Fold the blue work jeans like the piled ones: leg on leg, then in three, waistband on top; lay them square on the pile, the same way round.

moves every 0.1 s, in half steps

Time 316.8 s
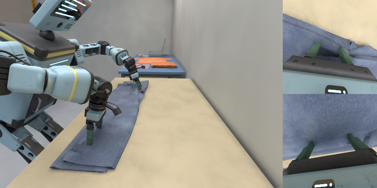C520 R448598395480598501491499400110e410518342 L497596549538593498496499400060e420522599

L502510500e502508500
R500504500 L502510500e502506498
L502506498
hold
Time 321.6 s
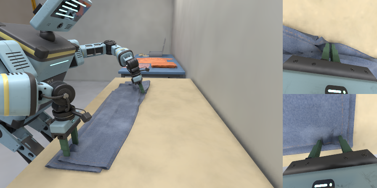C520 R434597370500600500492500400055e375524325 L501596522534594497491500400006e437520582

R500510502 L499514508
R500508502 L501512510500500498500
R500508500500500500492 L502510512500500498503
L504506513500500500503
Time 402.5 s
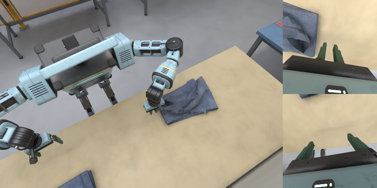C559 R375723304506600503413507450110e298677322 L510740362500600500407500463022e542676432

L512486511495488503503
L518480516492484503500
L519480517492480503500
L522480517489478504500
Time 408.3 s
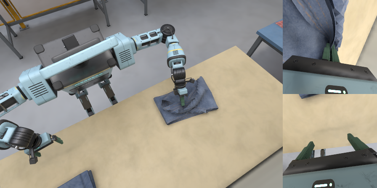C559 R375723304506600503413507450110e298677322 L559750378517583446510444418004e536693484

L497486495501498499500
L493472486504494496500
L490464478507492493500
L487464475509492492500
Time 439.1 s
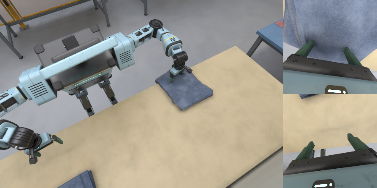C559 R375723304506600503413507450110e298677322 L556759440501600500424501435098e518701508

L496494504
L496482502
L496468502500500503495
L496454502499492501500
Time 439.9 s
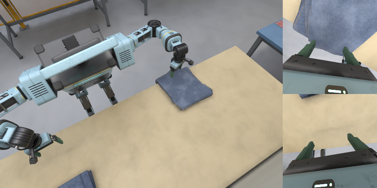C559 R375723304506600503413507450110e298677322 L553743442501600500435500424090e516702509

L494464510501470501500
L498480506501480501500
hold
L500500500
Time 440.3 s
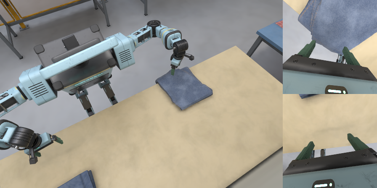C559 R375723304506600503413507450110e298677322 L552738443500600500448501415090e516702509

hold
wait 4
B498500500
B490501500
B480502500
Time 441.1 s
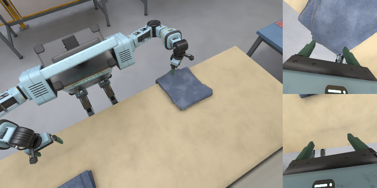C559 R374723304506600504413507450110e298677324 L552738444500600501447501415090e516702510

B469503500
B459504501
B450504501
B443505501
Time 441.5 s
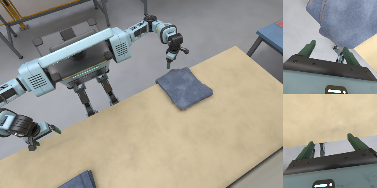C559 R368723320506600504414507450110e291677339 L545738460500600501447501415090e509702526

B438506501
B435506501
B434506501
B434506501
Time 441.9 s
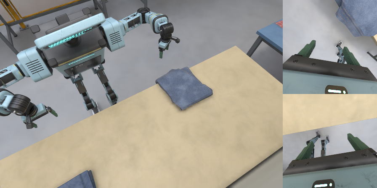C559 R356723346506600503414507450110e280677364 L533738486500600501448501415090e497702552

B435505501
B438505500
B444505500
B451505501
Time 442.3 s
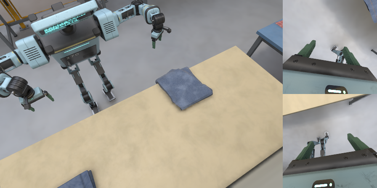C559 R345723370506600503414507450110e268677388 L522738511500600500448501415090e485702576

B459504501
B468503500
B478502500
B489501500
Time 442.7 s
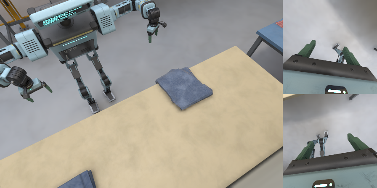C559 R339723384506600503414507450110e262677401 L515738524500600500448500415090e479702590

hold
hold
hold
hold
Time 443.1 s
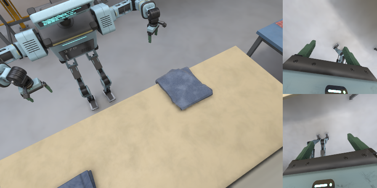C559 R339723383506600503414507450110e262677402 L516738524500600501448501415090e479702590

hold
hold
hold
L502502494494496500500
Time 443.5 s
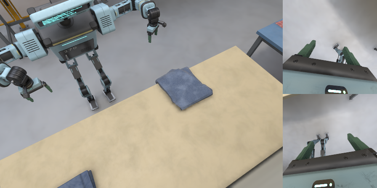C559 R339723384506600503414507450110e262677402 L515738524500600501448501415090e479702590

L505504488489492501503
L506506484486490501500
L507506480484490500500
L509506478482488500500
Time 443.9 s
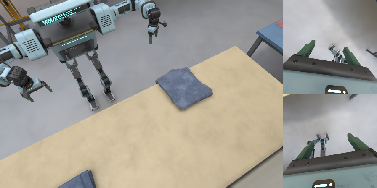C559 R339723384506600503414507450110e262677402 L517739521500600491454492412093e478703591

L509508478480486498504
L510508477479484500500
L510508474479486500503
L511508472476484500500
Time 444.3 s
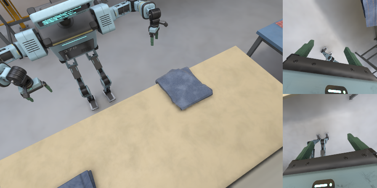C559 R339723384506600503414507450110e262677402 L519740516502597476464478409100e476706592

L511510472476484500503
L512510471476482500500
L511512470474482499500
L512512468473482500500
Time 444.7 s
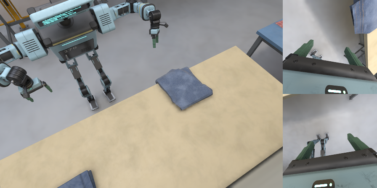C559 R339723384506600503414507450110e262677402 L521742510505592461474464410103e473710593

L512512468473482500505e483518507
L515510468472482499500e483516507
L514512469472482499500
L514512467473480500500
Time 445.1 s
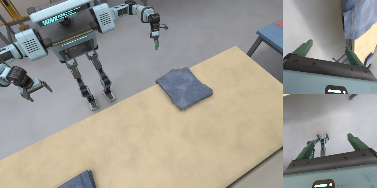C559 R339723384506600503414507450110e262677402 L524745503513581443487444418108e470714594

L514512467473480500500
L514512467473482500500
L514512467472482499500
L514514467473482500500
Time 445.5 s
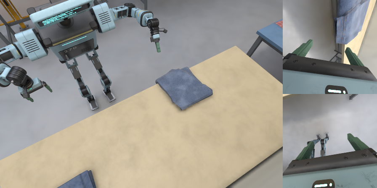C559 R339723384506600503414507450110e262677402 L527748496520570431497430428108e467720594

L514514467474482499500
L514512469476482500500
L514512469476484500500
L514512472476484500500
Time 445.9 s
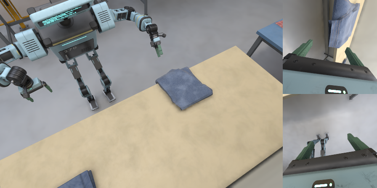C559 R339723384506600503414507450110e262677402 L530751488531554422507417445108e465727592

L514512472476484500500
L511512472479484500500
L510512474482486500500
L510510477482488500500
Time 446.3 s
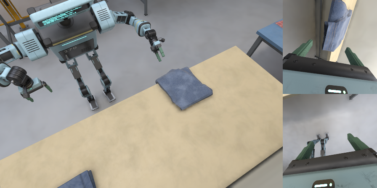C559 R339723384506600503414507450110e262677402 L533753482540541418512409460108e463735588

L510508480483488501500
L509508481486488501500
L507508483487490499500
L504504490
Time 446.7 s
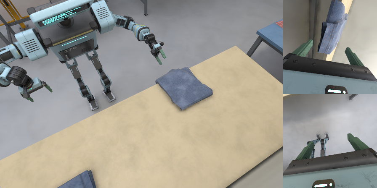C559 R339723384506600503414507450110e262677402 L535755478547532418515405472108e460744583

hold
hold
L500500500
L501502499
L504508496499500499500
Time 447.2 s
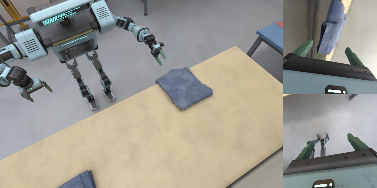C559 R339723384506600503414507450110e262677402 L535755478547531418515405473108e460744582

L505514494494500498500
L506518490493500496500
L509520487493500496500
L512522484493500496500
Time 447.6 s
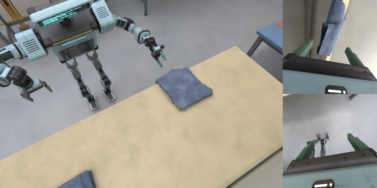C559 R339723384506600503414507450110e262677402 L536759476548526416513404477108e461745581

L513522482493500496500
L514520481491500495500
L517520478491500495500
L517518475491500495500
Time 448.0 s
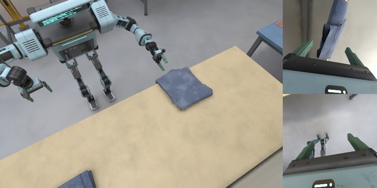C559 R339723384506600503414507450110e262677402 L539763472549520415510402483108e467742579

L518514473491500495500
L521508473491500495500
L522504472494500495500
L522502466497500497500
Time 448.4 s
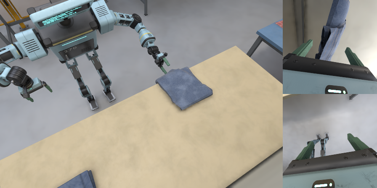C559 R339723384506600503414507450110e262677402 L544766465549512414506401490108e479734575

L522500463
L522500460
L522502460500500500500
L522502460
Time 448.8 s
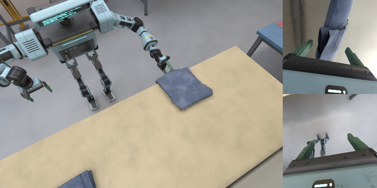C559 R339723384506600503414507450110e262677402 L549766457550511414506401490108e482737567

L522500460
L520500462
L518500465
L515500468499500499500
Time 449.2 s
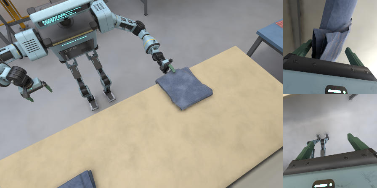C559 R339723384506600503414507450110e262677402 L553766449550511414506401490108e486739558

L513500474
L509500484
hold
hold
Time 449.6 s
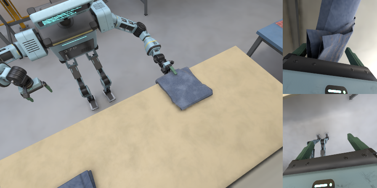C559 R339723384506600503414507450110e262677402 L555766445550510414505401491108e488739554

hold
L499494501
L499490504500500500496
L499490504
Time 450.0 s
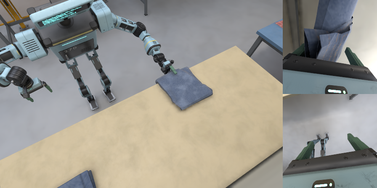C559 R339723384506600503414507450110e262677402 L555765446550510414505401491104e487739555

L499492504499500501491
L498492506
L496492507500500500494
L495492509
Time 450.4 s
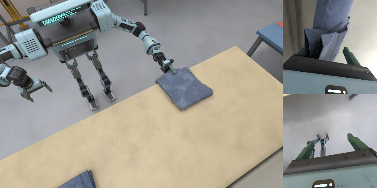C559 R339723384506600503414507450110e262677402 L555763447550510414505401491092e486740557

L494494510500500500494
L494494510
L495494509500500500494
L496496507
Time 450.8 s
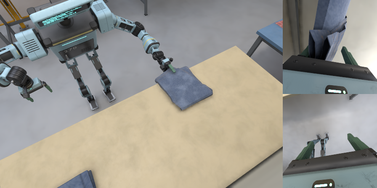C559 R339723384506600503414507450110e262677402 L553762449550510414506401491080e484741559

L498494506500500500492
L499494504
L499496501500500500492
L500494500
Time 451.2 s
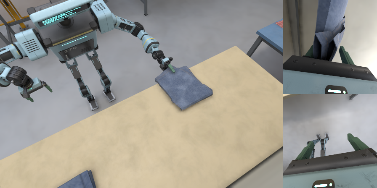C559 R339723384506600503414507450110e262677402 L553761450550510414506401491065e482742560

L500494500500500500492
L500494500
L500494500500500500491
L500494500
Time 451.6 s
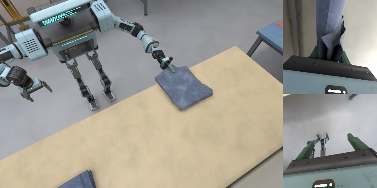C559 R339723384506600503414507450110e262677402 L553759450550510414506401491048e481744559

L499494501500500500492
hold
L500496500
hold
